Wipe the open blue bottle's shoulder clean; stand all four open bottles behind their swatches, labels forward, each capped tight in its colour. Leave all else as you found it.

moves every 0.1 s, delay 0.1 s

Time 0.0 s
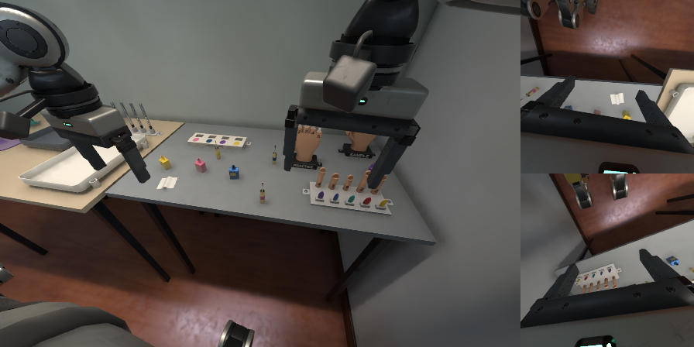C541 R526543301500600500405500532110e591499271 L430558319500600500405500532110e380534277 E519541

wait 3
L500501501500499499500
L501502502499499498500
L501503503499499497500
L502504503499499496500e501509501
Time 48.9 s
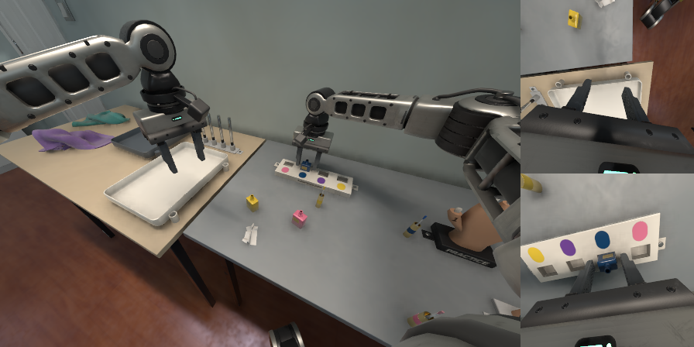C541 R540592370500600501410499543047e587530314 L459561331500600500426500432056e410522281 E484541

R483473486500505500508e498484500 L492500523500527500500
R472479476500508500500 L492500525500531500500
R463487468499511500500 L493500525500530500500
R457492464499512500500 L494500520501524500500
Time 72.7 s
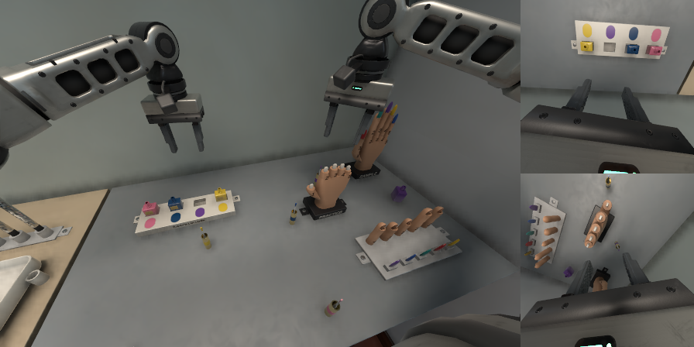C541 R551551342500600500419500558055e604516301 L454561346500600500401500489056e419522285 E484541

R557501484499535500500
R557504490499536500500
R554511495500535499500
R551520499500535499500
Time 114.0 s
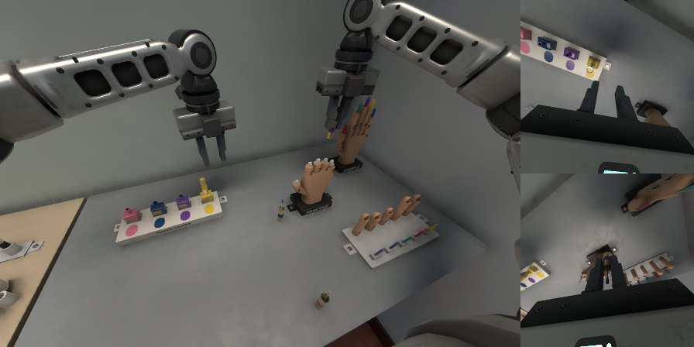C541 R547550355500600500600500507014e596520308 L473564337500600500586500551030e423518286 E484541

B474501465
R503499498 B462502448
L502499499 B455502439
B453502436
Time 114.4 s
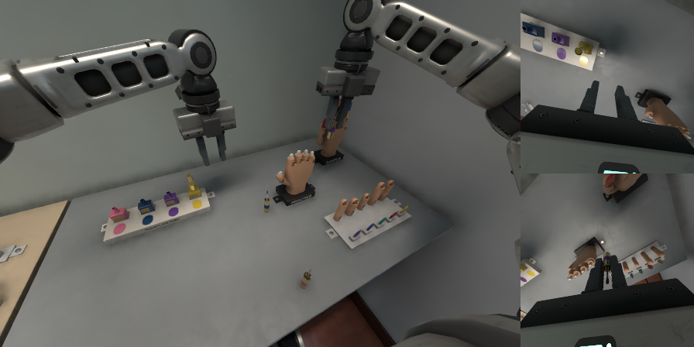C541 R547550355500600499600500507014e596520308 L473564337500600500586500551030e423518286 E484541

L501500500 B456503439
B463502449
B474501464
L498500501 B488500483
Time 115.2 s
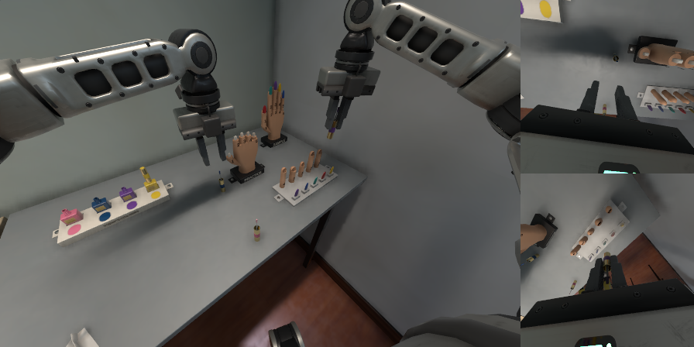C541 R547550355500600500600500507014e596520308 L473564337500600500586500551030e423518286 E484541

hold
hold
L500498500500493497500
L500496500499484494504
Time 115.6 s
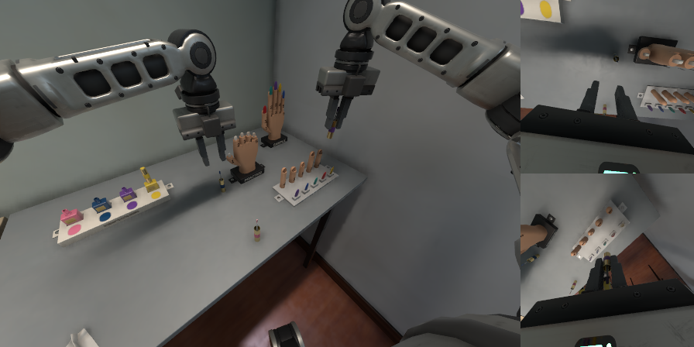C541 R547550355500600500600500507014e595520308 L473563337501600500584499554030e422518286 E484541

L500493500499472490500
L500490500498462486500
L500487500496455484500e476503489
L499486500494451482500e475501488
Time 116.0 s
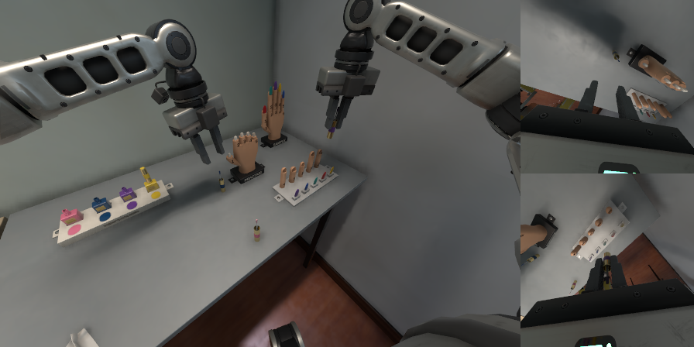C541 R547550355500600500600500507014e596520308 L473559337520598502545489588034e415520283 E484541

L500485500491450481500e475504487
L500485500488451479500e476507487
L500485500484453478500e478507487
R499500500500500501500 L499485500482454478500e479506486
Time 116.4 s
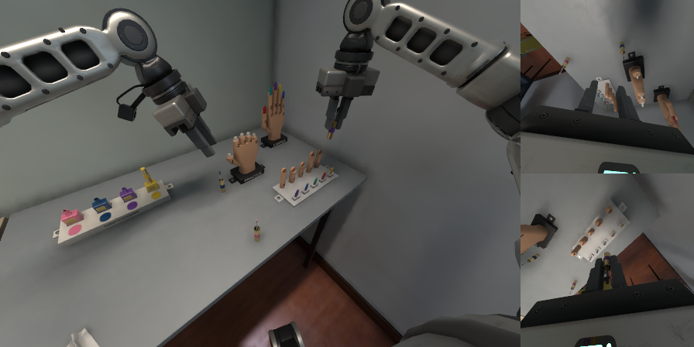C541 R547550355500600500600500507014e596520308 L472554337541591509482498598034e407522279 E484541

R492499498499499504500e500498499 L499484500479456477500e480506486
R482499496498499510500e500496499 L499484500476458476500e481507486
R467497493496498518500 L499484500473460475500e483507486
R455496490494497525500 L498485500471461475500
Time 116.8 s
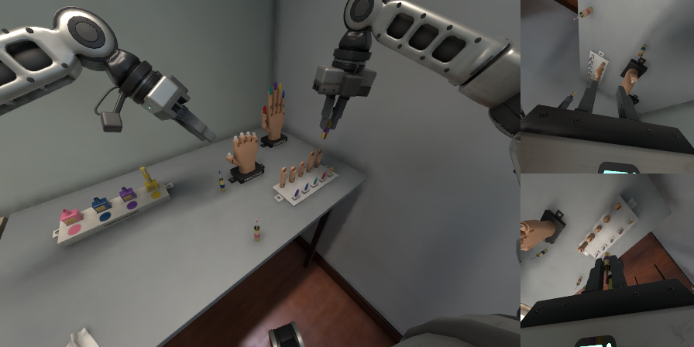C541 R542550354490599497599510508014e596519308 L472547337562577516434541563034e398524273 E484541

R446494488493496529500 L496487500469464474500
R443493487493496532500 L494489499467467473500
R442492487493496533500 L492492499464470472500e485511484
R443491488493496533500 L490494498462473472500
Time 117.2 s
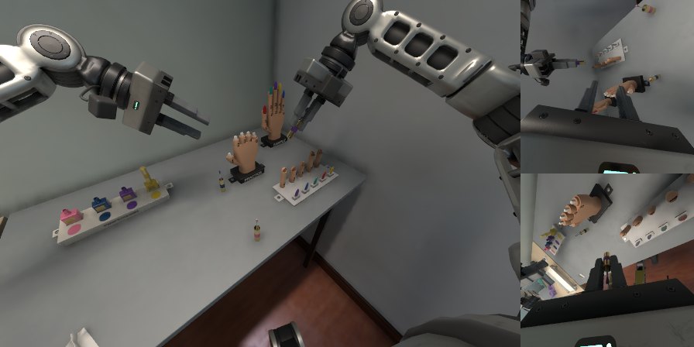C541 R519547349450585486585551510014e595524310 L470541337579557521442581499034e391528266 E484541

R443490488494496533500 L489496498461476472500
R444489488494497533500e493526504 L488496498460479471500
R445489488494498534500e491529503 L488495498458482471500e492526487
R446489488495499534500 L488495498457485471500e497538489
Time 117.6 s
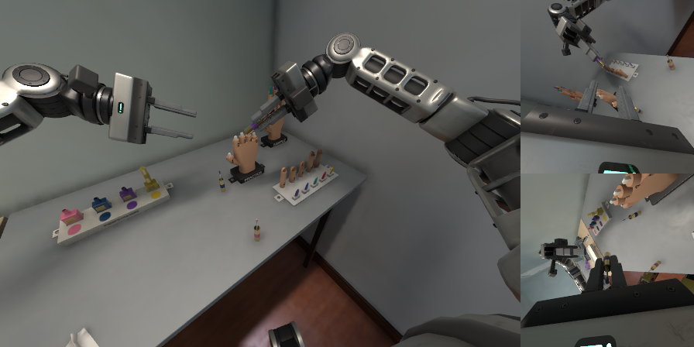C541 R495543344418551476551586507014e592535311 L465540336591534524488577438034e386534259 E484541

R449490489496499532500e477546504 L488497498457489471500e502545491
R454489490496499529500e468554502 L489496498459492471500e505543492
R466492493496499522500e469548499 L493497499465494475500e507536493
R478495496498500514500e476534497 L498497501473496481500e507526496
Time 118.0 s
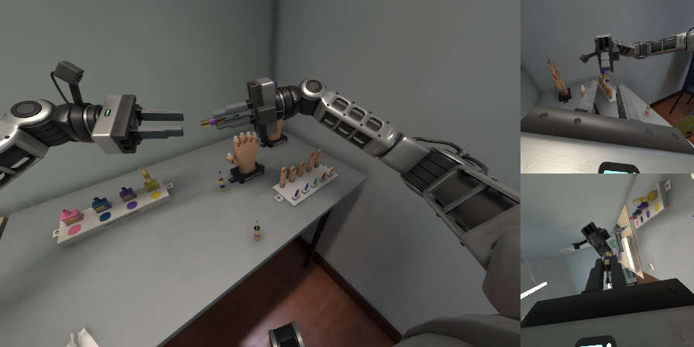C541 R474538339404509472509600501014e583553313 L461538335596508526523524406034e386550255 E484541

R490497497499500507500 L502498501484498489500
L503499501492499495500e504508501
hold
hold
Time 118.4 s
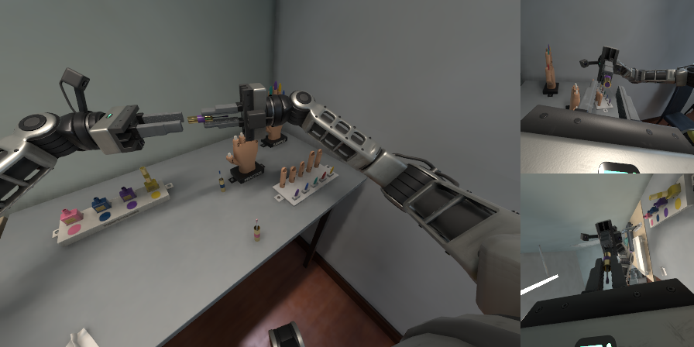C541 R470537338404500472500600500014e577562312 L461537336596500528528500404034e388558254 E484541

hold
L503500501
L507499502
L513499504
L517499505
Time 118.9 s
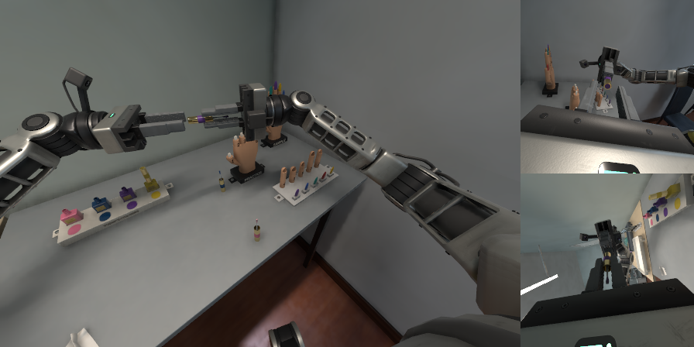C541 R471537338404500472500600500014e577562312 L463537336596500528528500404034e389558256 E484541

L516500504
L512500503
hold
L502500501
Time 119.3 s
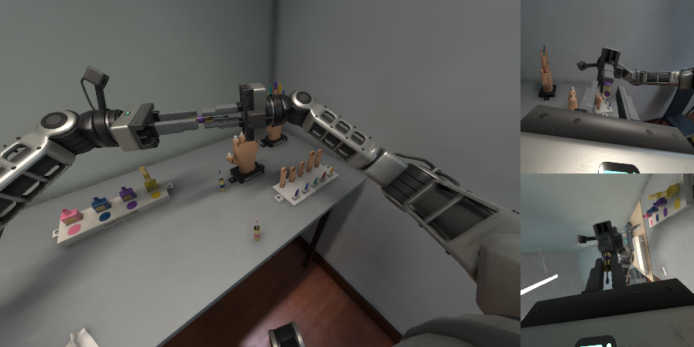C541 R471537338404500472500600500014e577562312 L469537338596500528528500404034e391559258 E484541

L500500500
L500500500500500500466
hold
hold
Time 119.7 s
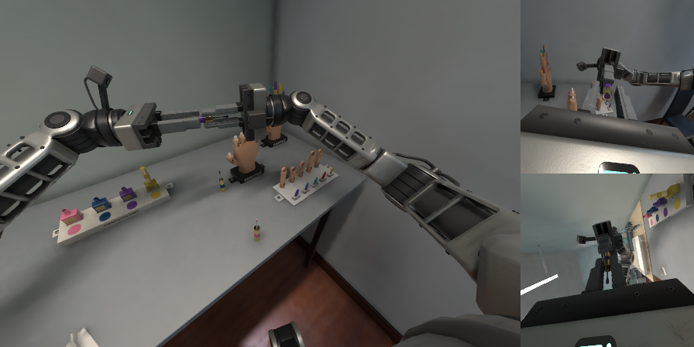C541 R471537338404500472500600500014e577562312 L469537338596500528528500404013e391559259 E484541

hold
R500500500500500500530
hold
hold
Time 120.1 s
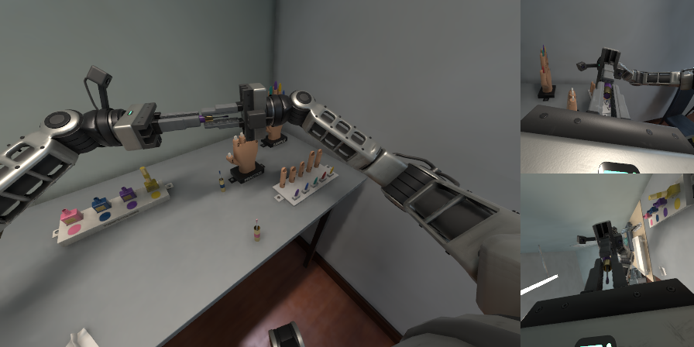C541 R471537338404500472500600500031e577562312 L469537338596500528528500404013e391559259 E484541

hold
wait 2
R499504501498501495500 L493501500497500504500
R498508502494503488494 L485503500493499509500
R497513502489505478500 L473504500488498515500
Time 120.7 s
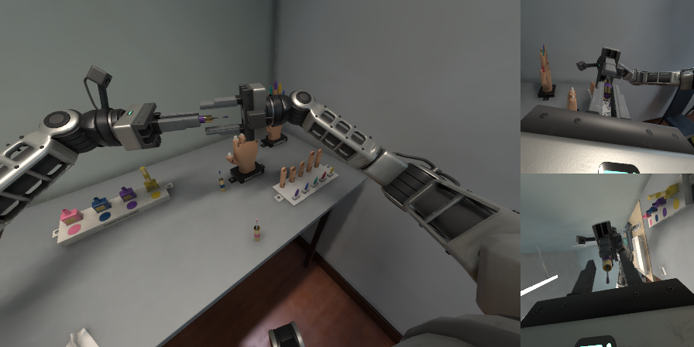C541 R470538338404502472503600498044e577561312 L468537338596503528528499404013e391558258 E484541

R497519503485506470500 L463506499484498521500
R497522505483508465500 L454507499481497526500
R498524505482510462500e487453514 L450508499480495528500
R499524504482514461500 L448508499480493529500
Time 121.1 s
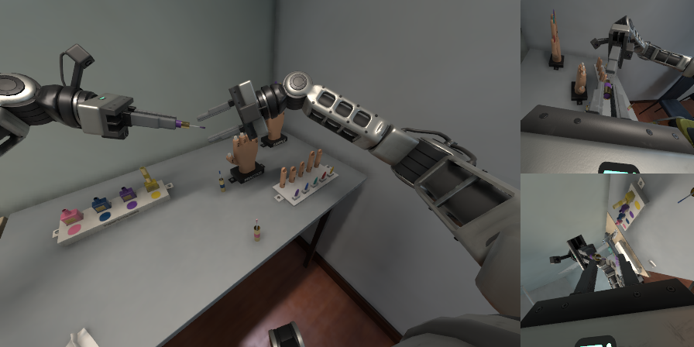C541 R469545340409535477540589478038e578547317 L454539338590535527533487406013e385543257 E484541

R500523505484518462500 L448509499481492529500
R500523506487521463500 L450513499482491530500
R501522506490523463500 L453519498483490530500
R502521505493525464500e460464502 L456527498484489530500
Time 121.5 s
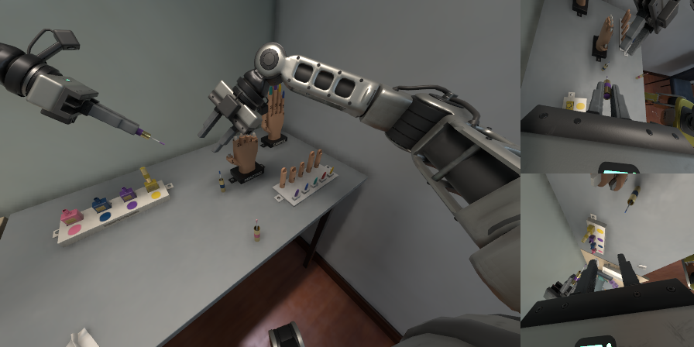C541 R469555342436575483570548447038e568530321 L431544337563575520551479417013e386528259 E484541

R502520505496527465500 L459533498486488530500e507483506
R502519506500529466500 L463537498488488530500e507489507
R503519506503530467500 L467536498489489527500
R503518506506529469500 L475532498491492520500
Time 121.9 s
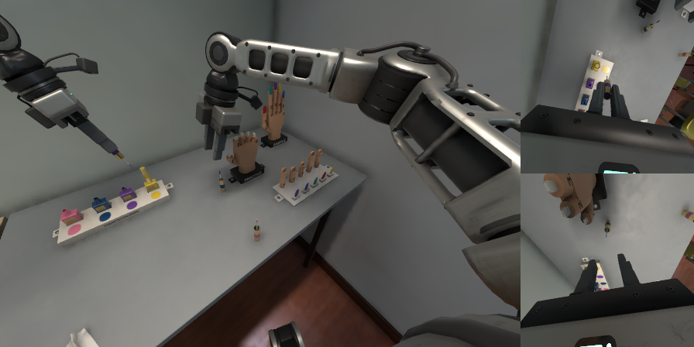C541 R470564344478597495558509419038e549517321 L414556336522597509572490431013e389521262 E484541

R504518505507527472500 L483525499494495514500
R504517503506521478500 L492516499
R504517502503514485500 L498508500499499502500
R503513501502507492500 L500503500
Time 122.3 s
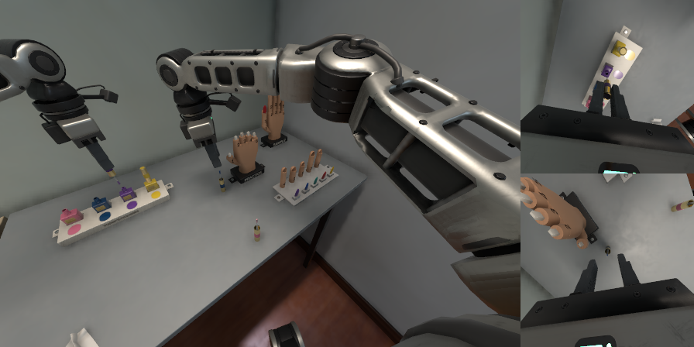C541 R472571347518598505524500403038e528515316 L406567335500600500579500438013e391522265 E484541

R502508500
hold
hold
hold
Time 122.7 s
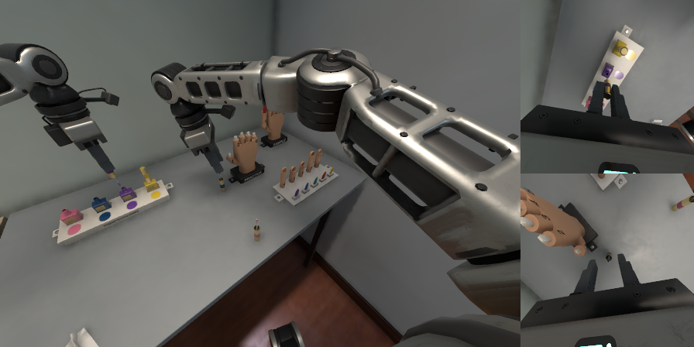C541 R473575347526597505518500402038e524517315 L406568335500600500579500439013e391523265 E484541

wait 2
L501502502
L501504503
L501506502
L500508500
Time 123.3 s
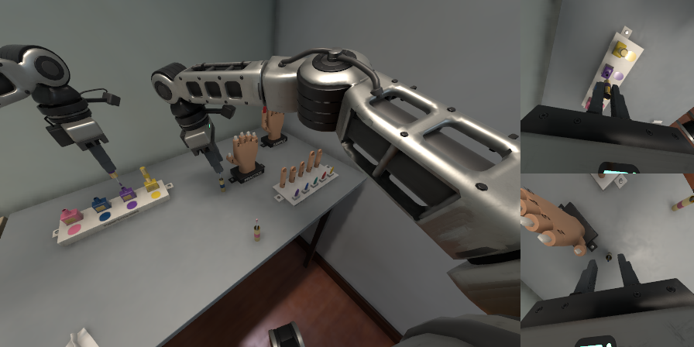C541 R472575347525597505518500402038e524517315 L406569336500600500579500439013e391523266 E484541

L500511500
L500513500
L500513500
L500513500
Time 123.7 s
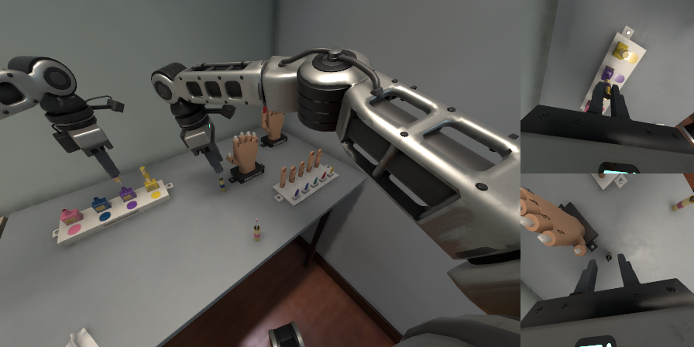C541 R472575347525597505518500402038e524517315 L406574336500600500579500439013e391526266 E484541

L500510500
L500506500
hold
L500501500
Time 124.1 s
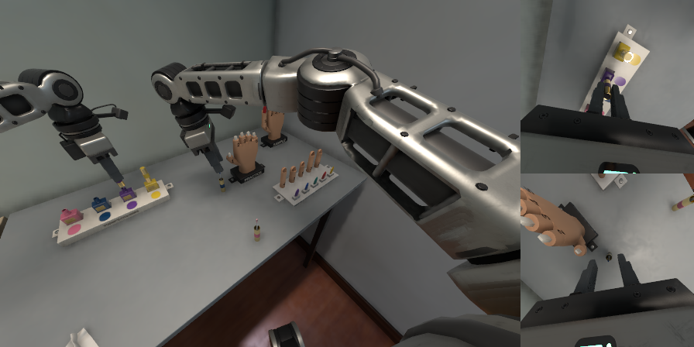C541 R472575347525597505518500402038e524517315 L406577336500600500579500439013e391527266 E484541

hold
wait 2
L500501499
hold
L500503499
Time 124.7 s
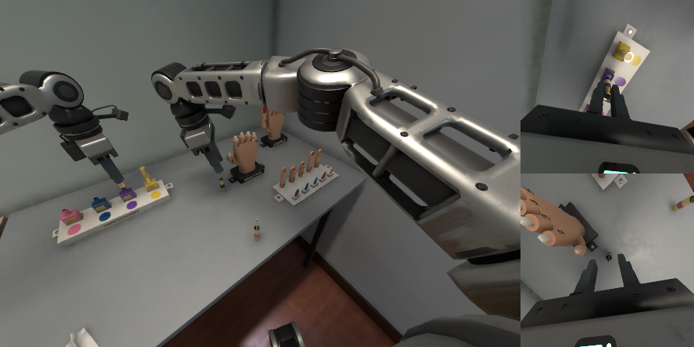C541 R472575347525597505518500402038e524517315 L406578336500600500579500439013e391527266 E484541

L500504500
L500506500
L500506500
hold
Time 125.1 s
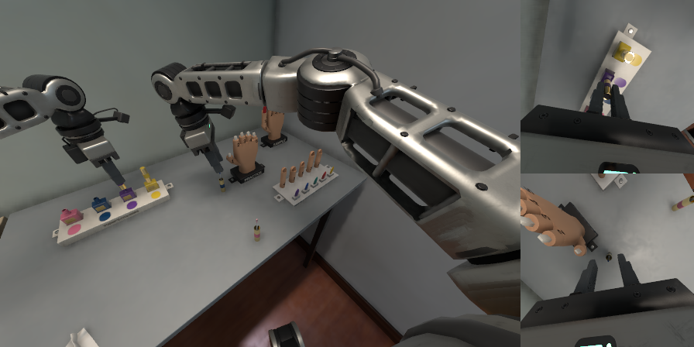C541 R472575347525597505518500402038e524517315 L406579336500600500579500439013e390528265 E484541

hold
L500500500
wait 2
L500502500
L500503500500503500500
L500502500500518500500e500498500
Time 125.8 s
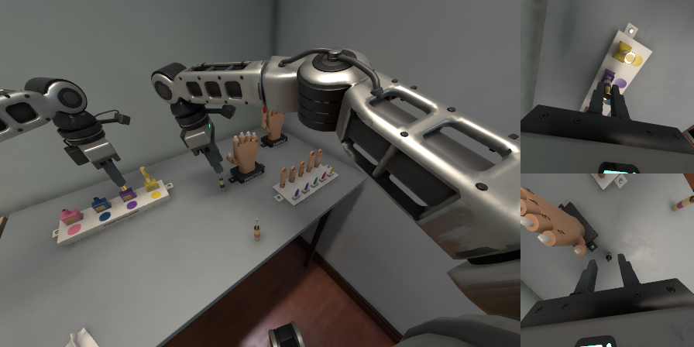C541 R472575347525597505518500402038e524517315 L406580336500600500579500439013e390528265 E484541

L500502500500535500500
R500501501 L500502500500549500500
L499502500500557500500
L499502500500561500500e500500500
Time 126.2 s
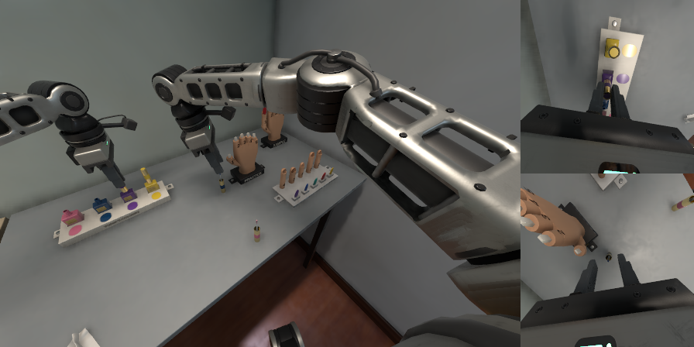C540 R472576347525597505518500402038e524518315 L406581336500600500545500410013e390529265 E484541

L499502501501561500500
L499502501501561500500
L499502501501562500500e499500499
L499502502501562500500
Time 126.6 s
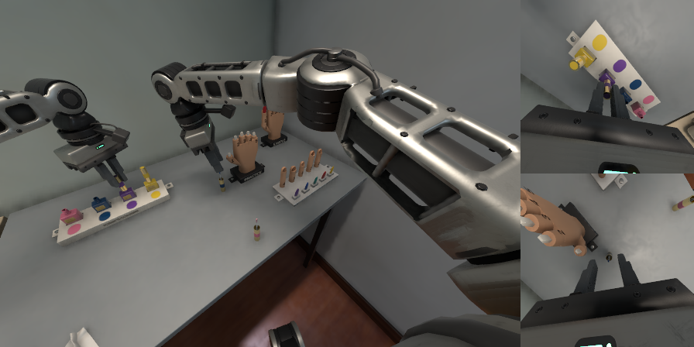C540 R472575347525597505518500402038e524517315 L406581335500600500449500414013e390528265 E484541

L500502502501561500500
L500502502501561500500
L500502502501561500500e500499500
L500502503501562500500
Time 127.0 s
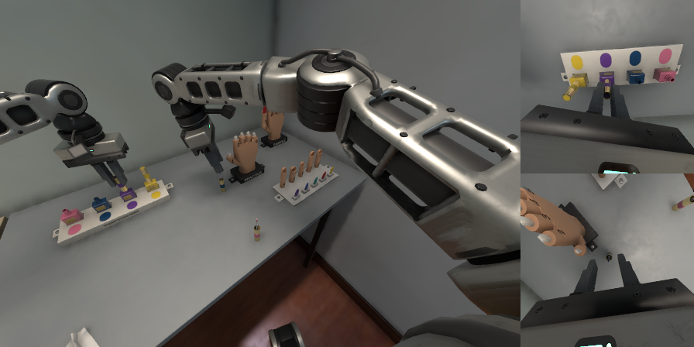C540 R472575347525597505518500402038e524517315 L406581335500600499403500475013e390529265 E484541

L501502503501562500500
L501502503501561500500
L501502502501561500500e500498500
L502502502501562499500
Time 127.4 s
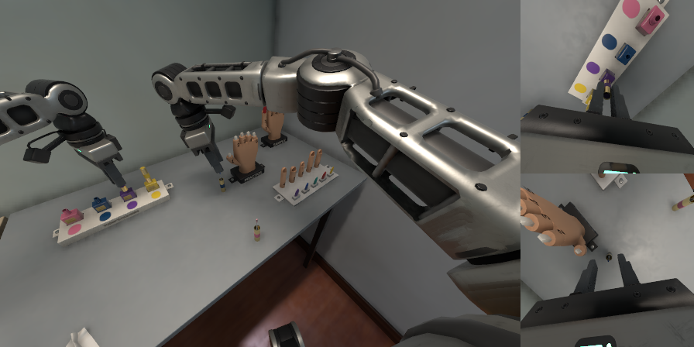C540 R472575347525597505518500402038e524517315 L405581335500600499420500560013e390529265 E484541

L502502502501562499500
L502502502501562499500
R500500500 L502502502501562499500e500499500
L502502501501561499500
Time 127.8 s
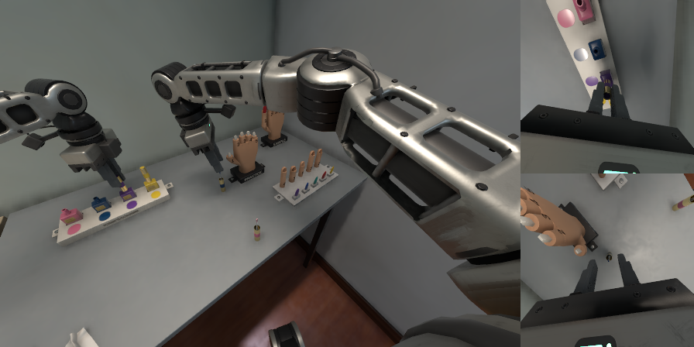C540 R472575347525597505518500402038e524517315 L405581335500600499497501600013e390529265 E484541

L502502501501561499500
L502502501500562499500
L502502500500561500500
L502502500500555499500e500499500
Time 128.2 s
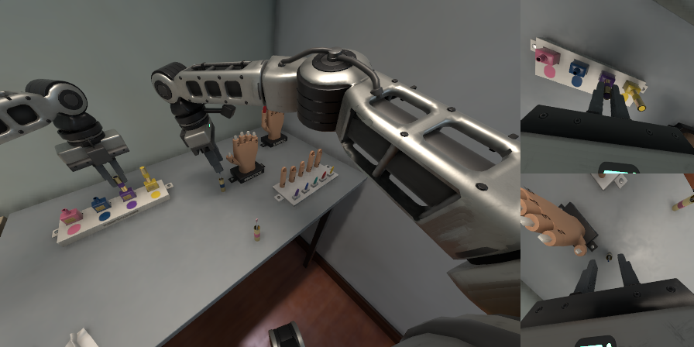C541 R472575347525597505518500402038e524517315 L405581336500600500576501565013e390529265 E484541

L501502500500545499512
L501502500500527499500
hold
L500500500500501500500
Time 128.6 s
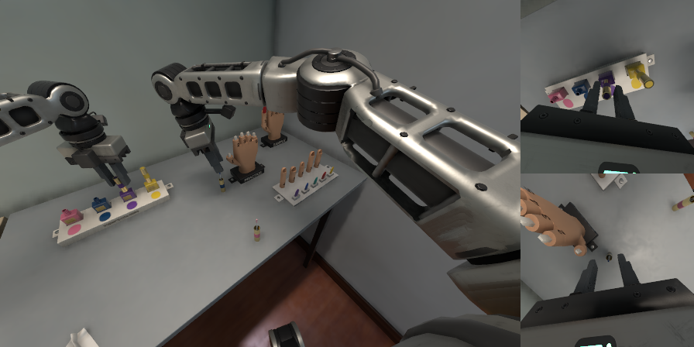C541 R472575347525597505518500402038e524517315 L406582335500600500600500507025e390529265 E484541

L500499500500498500500
L500499500500486500500
L500500500500471500500
L500500500500457500500
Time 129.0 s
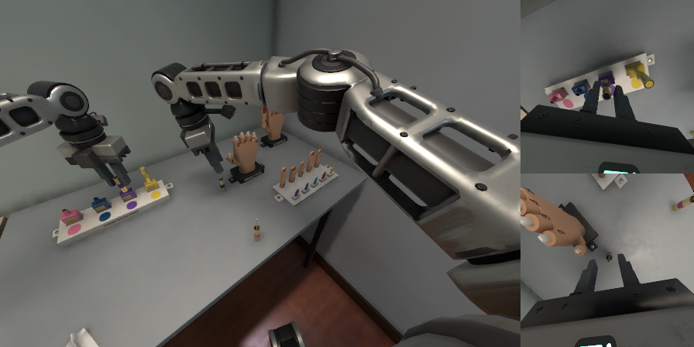C541 R472575347525597505518500402038e524517315 L406582336500600500598500520025e390530265 E484541

L500500500500448500500e500498500
L500500500500443500500
L500500500500442500500
L500500500500442500500
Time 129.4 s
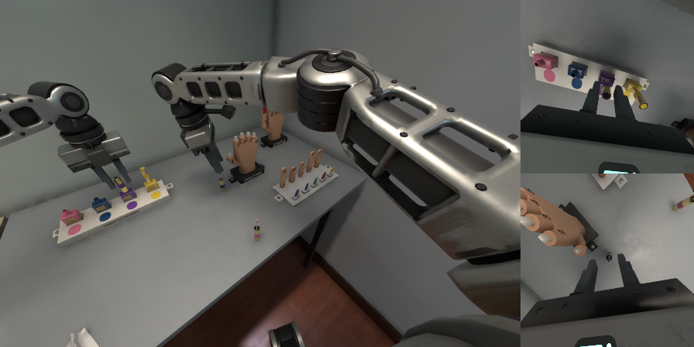C541 R472575347525597505518500402038e524517315 L406582336500600500566500575025e390530265 E484541

L500500500500442500500e500498500
L500500500500442500500
L500500500500442500500
Re500501500 L500500500500442500500e500499500
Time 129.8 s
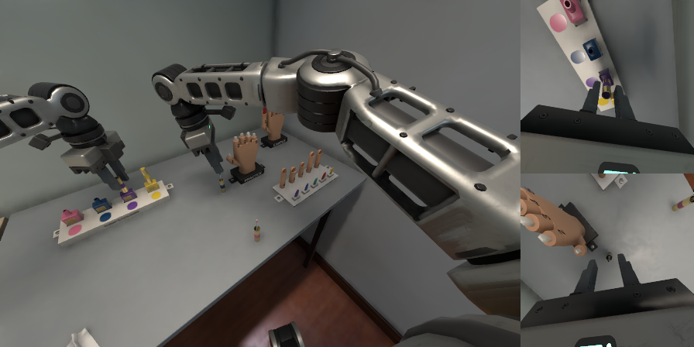C541 R472575347525597505518500402038e524518315 L406582336500600500477500597025e390530265 E484541

L500500500500442500500
L500499500500442500500
L500500500500442499500e500499500
L500500500500442499500
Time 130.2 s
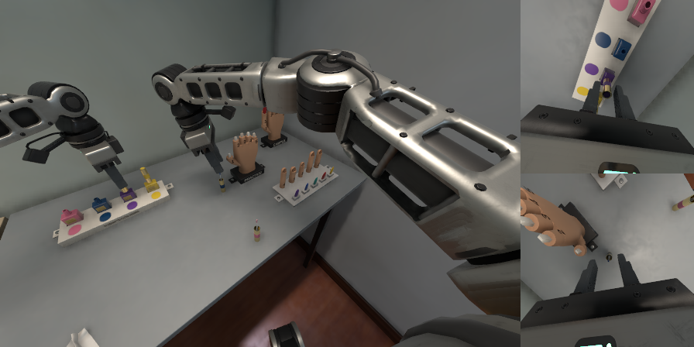C541 R472575347525597505518500402038e524518315 L406582336500600500412500547025e390530265 E484541

L500500500500442500500
L500500500499442500500e501499501
L500500500500442500500
L500500500500442500500
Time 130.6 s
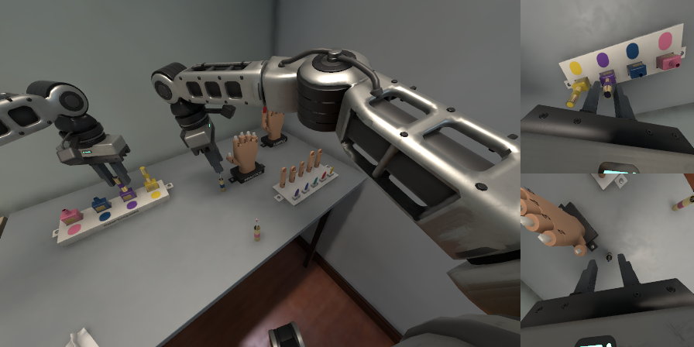C541 R472575347525597505518500402038e524517315 L406582335500600500403500475025e390529265 E484541

L500501500500442500500e500498499
L500500500500442500500
L500499500500444500500
L500499500500452500500
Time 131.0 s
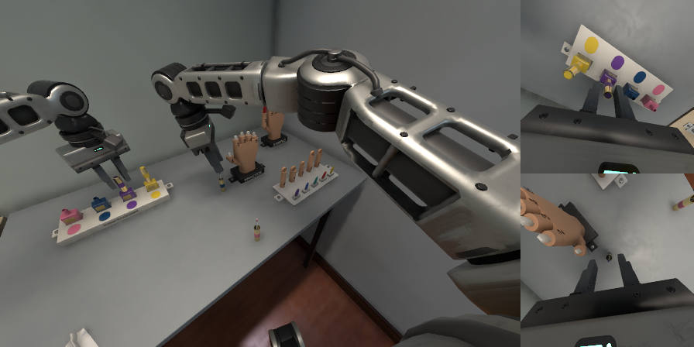C541 R472575347525597505518500402038e524517315 L406581336500600500455500411025e390528265 E484541

L500500500500462500475
L500500500500478500500
hold
hold
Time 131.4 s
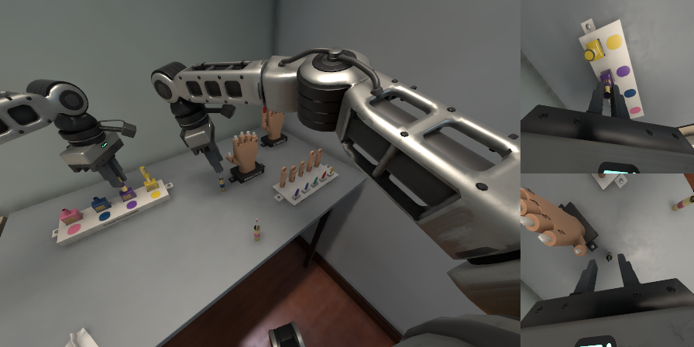C541 R472575347525597505518500402038e524517315 L406581335500600500508500400013e390529265 E484541

L500501500501503500500
L500501500501514500500
L500501500500528500500e500498500
L500501501500543499500
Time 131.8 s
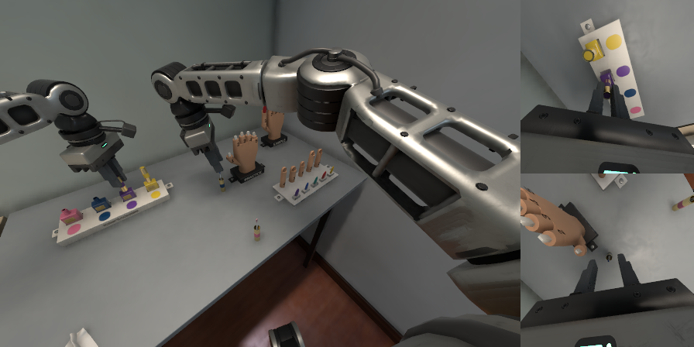C541 R472575347525597505518500402038e524517315 L406581335500600500501500400013e390529265 E484541

L500501501500553499500
L500501501501557500500e499501499
L500501501501558500500
L500501501501558500500
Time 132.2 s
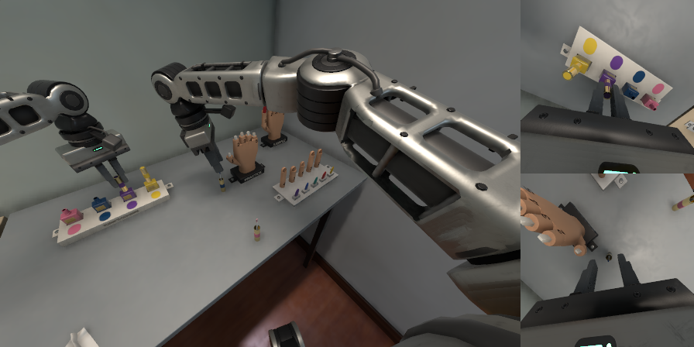C541 R472575347525597505518500402038e524517315 L406581335500600499435499424013e390529265 E484541

L500501501501558500500e499499498
L500502501501558500500
L500502501501558500500
L500502501501558500500
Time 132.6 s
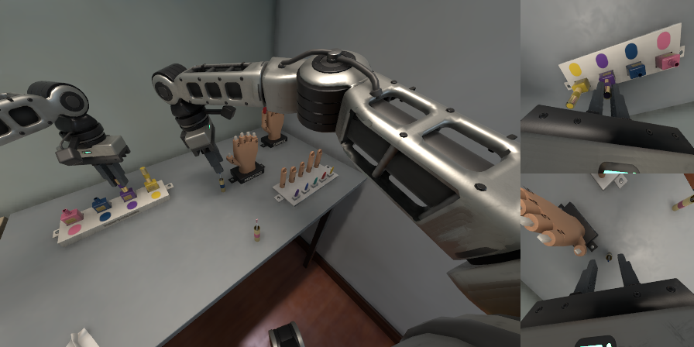C540 R472575347525597505518500402038e524518315 L406582335500600499400500498013e390529265 E484541

Re501500500 L501502501501558500500e500499500
L501502501501558500500
L501502501501558500500
L501502501501558499500
